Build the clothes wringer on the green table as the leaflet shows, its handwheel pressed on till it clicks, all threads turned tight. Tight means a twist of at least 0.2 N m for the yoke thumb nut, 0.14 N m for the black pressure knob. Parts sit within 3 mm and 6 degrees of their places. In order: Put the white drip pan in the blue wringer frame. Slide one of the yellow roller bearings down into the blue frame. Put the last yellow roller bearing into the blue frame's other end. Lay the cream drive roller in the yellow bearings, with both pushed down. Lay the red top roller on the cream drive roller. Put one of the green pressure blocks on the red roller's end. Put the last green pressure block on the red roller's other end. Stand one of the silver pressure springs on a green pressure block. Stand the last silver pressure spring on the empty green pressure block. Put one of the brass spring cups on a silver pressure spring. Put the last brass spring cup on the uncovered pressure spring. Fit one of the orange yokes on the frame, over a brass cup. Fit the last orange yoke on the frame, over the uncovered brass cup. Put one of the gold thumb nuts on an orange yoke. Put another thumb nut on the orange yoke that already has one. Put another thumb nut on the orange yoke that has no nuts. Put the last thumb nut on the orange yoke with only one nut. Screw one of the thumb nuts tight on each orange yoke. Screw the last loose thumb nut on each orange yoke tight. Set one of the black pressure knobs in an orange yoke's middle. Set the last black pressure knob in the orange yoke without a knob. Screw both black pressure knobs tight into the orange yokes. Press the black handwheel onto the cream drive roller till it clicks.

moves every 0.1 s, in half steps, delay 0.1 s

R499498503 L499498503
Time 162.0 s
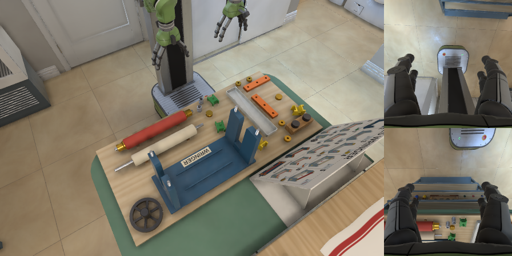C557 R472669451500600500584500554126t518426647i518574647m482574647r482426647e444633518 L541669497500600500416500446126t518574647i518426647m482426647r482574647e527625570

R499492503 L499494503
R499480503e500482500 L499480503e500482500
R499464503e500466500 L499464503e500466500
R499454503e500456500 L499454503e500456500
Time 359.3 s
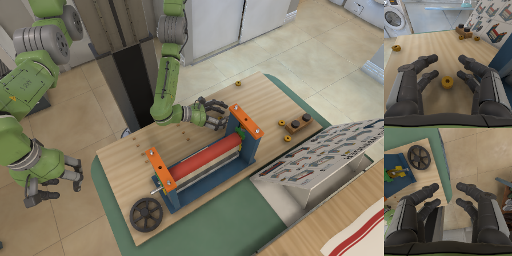C557 R418635298500600500406500466033t518475647i518524646m482524647r482476646e404591371 L527687387590539516518499402039t519527647i518473647m482472647r482528647e479627448

L492482501481498571500
L491486499480496574500
L493490499482494573500
L493492499482494573500
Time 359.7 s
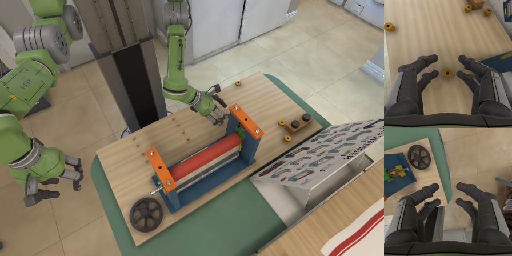C557 R419635298500600500406500466033t518475647i518524646m482524647r482476646e404591371 L524684387558581509522495403039t519527647i518473647m482472647r482528647e482622458

L491494499482494575500
L491494499484494574500
L493494499486496569500
L494496501489496555500
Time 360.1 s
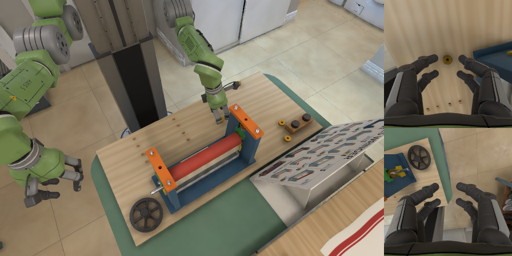C557 R419635298500600500406500466033t518475647i518524646m482524647r482476646e404591371 L521684386508600499528497404039t519527647i518473647m482472647r482528647e484620456

L496498502492496538500
L498500501495498519500
L499500503499500507500
hold
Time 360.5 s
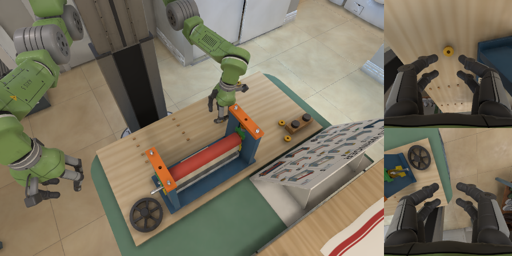C557 R419635298500600500406500466033t518475647i518524646m482524647r482476646e404591371 L520684386484599494530499405039t519527647i518473647m482472647r482528647e487620454

hold
L498510501
L498522501
L498534501
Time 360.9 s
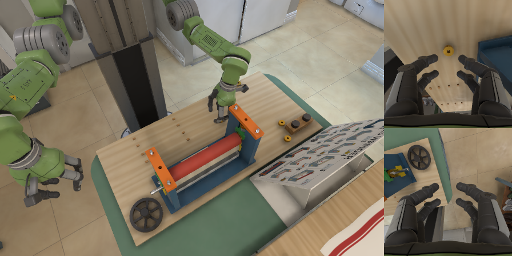C557 R418635298500600500406500466033t518475647i518524646m482524647r482476646e404591371 L520685386484599495530500405039t519527647i518473647m482472647r482528647e487621453

L498538501
L498532501
L499520503t500497500i500503500m500503500r500497500
Lt500491500i500509500m500509500r500491500
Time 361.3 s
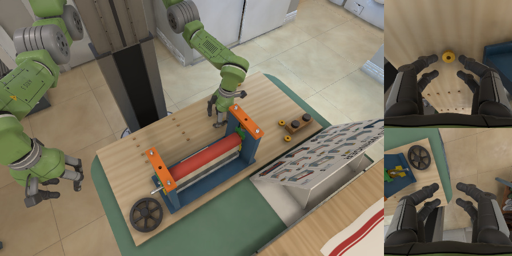C557 R419635298500600500406500466033t518475647i518524646m482524647r482476646e404591371 L519692385484599495530500405038t519527647i518473647m482472647r482528647e487623453

Lt500498499i500502499m500502499r500497499
Lt500495498i500508498m500508498r500492498
Lt500496500i500503500m500503500r500496500
Lt500497501
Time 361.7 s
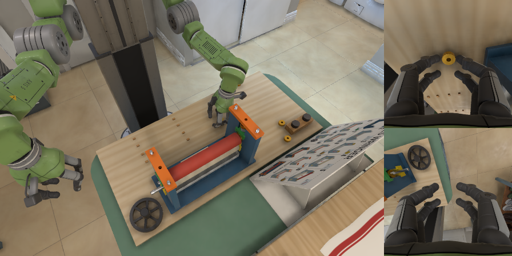C557 R419635298500600500406500466033t518475647i518524646m482524647r482476646e404591371 L519693386484599495530500405026t519522646i518479646m482479646r482521646e487623453

Lt500497501i500503501m500503501r500497501
Lt499500500i500501500m500501500r500499500
Lt500496498i500506498m500505498r500495498
Lt500493497i500510496m500509496r500490496
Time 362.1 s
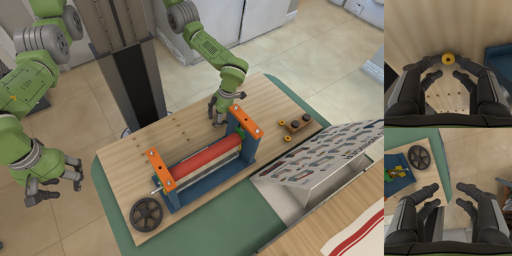C557 R419635298500600500406500466033t518475647i518524646m482524647r482476646e404591371 L519693386484599495530500405022t518519647i518481647m482482646r482518647e487623453

Lt500492497i500511496m500510496r500490496
Lt500492498
Li500511497m500504499r500496499
L498486501
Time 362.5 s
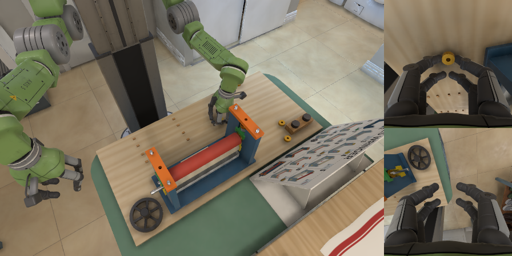C557 R419635298500600500406500466033t518475647i518524646m482524647r482476646e404591371 L519693386484599495530500405020t518518646i518482646m482491642r482508643e487623453

L495468498
L483440486497496499500
L469420474494492501500
L454416459492488501500
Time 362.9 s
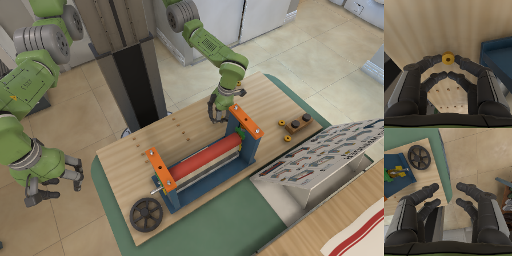C557 R419635298500600500406500466033t518475647i518524646m482524647r482476646e404591371 L517684383484599493532498405019t518518646i518482646m482492643r482507643e486620454

L447420447490486502500
L442426436490486502500
L441432429490484502500
L442436425493484503500
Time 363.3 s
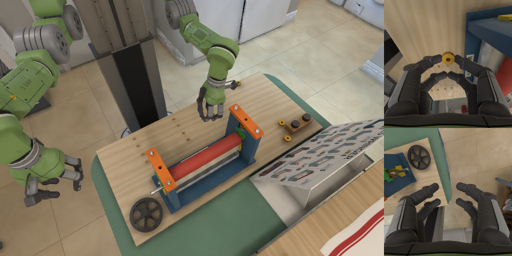C557 R419635298500600500406500466033t518475647i518524646m482524647r482476646e404591371 L505668371485598485541492409019t518518646i518482646m482492643r482507643e486618450

L444438422493482503500
L447442418493482503500
L448444416495482504500
L452448414498480505500
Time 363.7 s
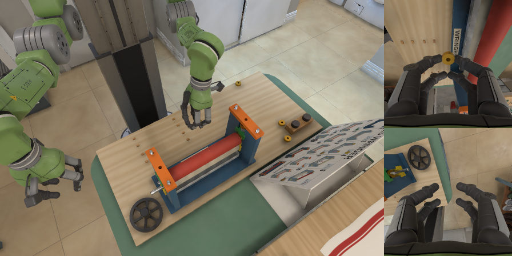C557 R419635298500600500406500466033t518475647i518524646m482524647r482476646e404591372 L494655353486597478553489416019t518518646i518482646m482492643r482507643e486615437

L457450410500480504500
L461452406502480504500
L468454401503480503500
L474458398505480502500
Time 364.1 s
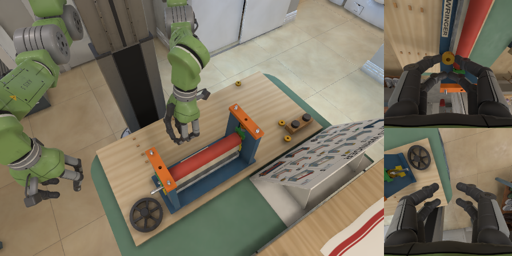C557 R419635298500600500406500466033t518475647i518524646m482524647r482476646e404591372 L485645333486597478565492425019t518518646i518482646m482492643r482507643e485607417

L478462398507480501500
L484468402509480501500
L487472405509480501500
L489478420507484501500
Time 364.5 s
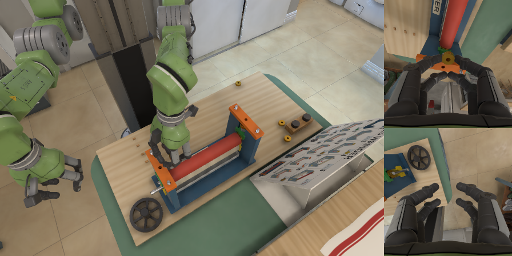C557 R418635298500600500406500466033t518475647i518524646m482524647r482476646e404591372 L480638311488598484576498435019t518518646i518482646m482492643r482507643e483591395

L488486436503488501500
L492492462500492500500
L499496487
hold
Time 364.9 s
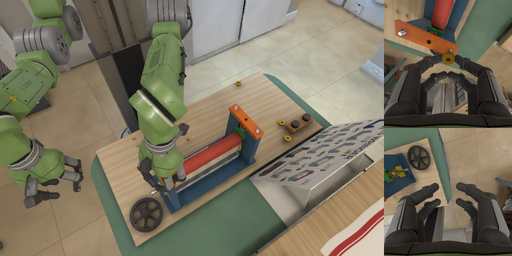C557 R418635297500600500406500466033t518475647i518524646m482524647r482476646e404591372 L477635299489598486581501441019t518518646i518482646m482492643r482507643e482580385

hold
hold
hold
L502504504
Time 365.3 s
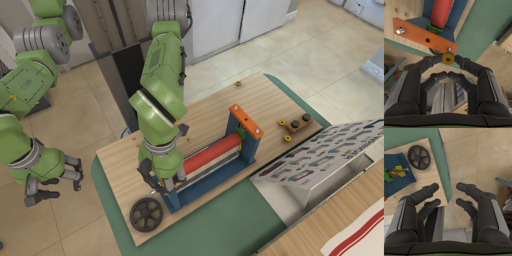C557 R419635298500600500406500466033t518475647i518524646m482524647r482476646e404591372 L477635299489598486581500441019t518518646i518482646m482492643r482507643e482580385

L502506504
L502510504
L503514503501498497500t500492497i499511496
L503516503i499511496
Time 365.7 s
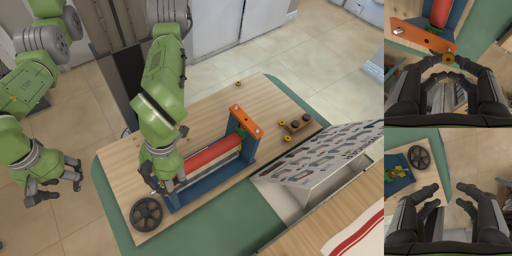C557 R418635298500600500406500466033t518475647i518524646m482524647r482476646e404591372 L477637299489598486581500441019t518518646i518482646m482492643r482507643e482581385

L502518506i499511496
L501514506i499511496
L500510504i499511496
L500504504i499511496
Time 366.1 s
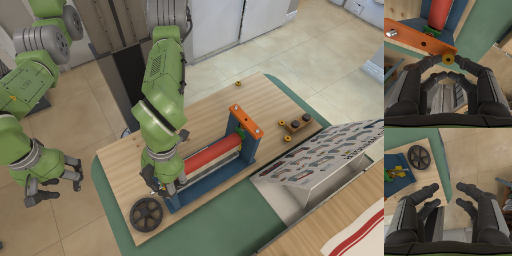C557 R418635298500600500406500466033t518475647i518524646m482524647r482476646e404591372 L478641299490599486581500441019t518518646i518482646m482492643r482507643e482582385

Li499511496
Li499511496
Li498511496
Lt500494498i499508497
Lt500498499i500503499
Lt500501500i500499500m500499500r500501500
Lt500501500i500499500m500498500r500502500
Lt500502500i500498500m500497500r500503500
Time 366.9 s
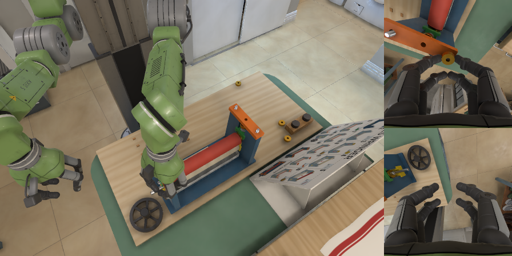C557 R418635298500600500406500466033t518475647i518524646m482524647r482476646e404591372 L478642299491599486581500441022t518519646i518480646m482491643r482508643e482582385

Lt500503500i500498500m500497500r500503500
Lt500506500i500494500m500492501r500509501
Lt500506500i500494500m500488503r500513503
Lm500487503r500514503
hold
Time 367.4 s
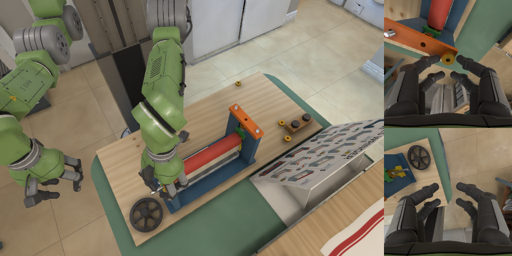C557 R418635298500600500406500466033t518475647i518524646m482524647r482476646e404591372 L478642299490599486581500441034t518525646i518475646m482482644r482518644e482583385

Lm500494501r500506501
Lm500497501
L501496506m500498501r500502501
hold
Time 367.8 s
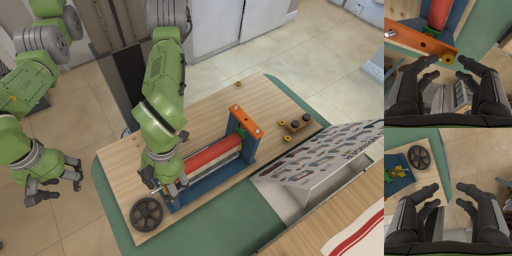C557 R418635298500600500406500466033t518475647i518524646m482524647r482476646e404591372 L478642299490599486581500441036t518526646i518474646m482475646r482525646e482583385

hold
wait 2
Re500498496 Le503516497
hold
hold
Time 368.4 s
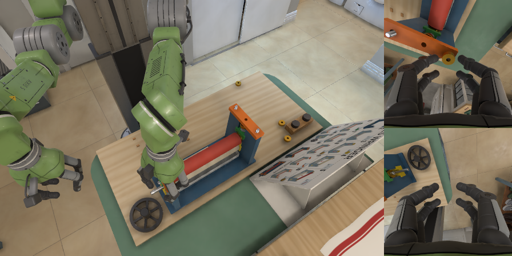C557 R418635298500600500406500466033t518475647i518524646m482524647r482476646e404591372 L478642299490599486581500441036t518526646i518474646m482474647r482526647e482586385

hold
L501498506t500501500i500499500m500499500r500501500
L502484510
L504468515501500502500
